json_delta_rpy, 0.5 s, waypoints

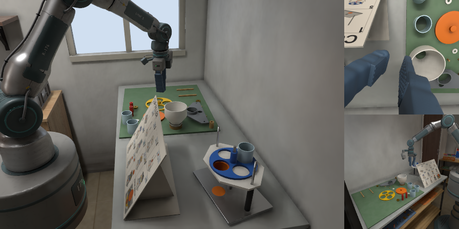R 510 332 271, 0 -1 -100, 32 95 0, 21. Base. Camera 406 -735 733, 12 86 -49, 99 -15 -1

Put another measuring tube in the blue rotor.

{"arm": {"position": {"x": -57.0, "y": 54.7, "z": -144.8}, "rotation": {"roll": 0.2, "pitch": 0.2, "yaw": 1.7}}, "base": {"forward": 0.0, "left": -0.1, "turn_left": 0.0}}
